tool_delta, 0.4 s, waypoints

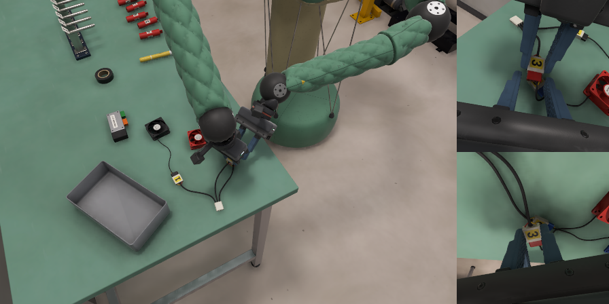R -15 822 517, 14 98 16, -77 1 63, 23. L 7 830 542, -50 61 -61, -77 0 63, 34. Camera 1720, -2 84 55, 100 3 0

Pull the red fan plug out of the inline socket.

R500500500500500500477 L500500500499500501466
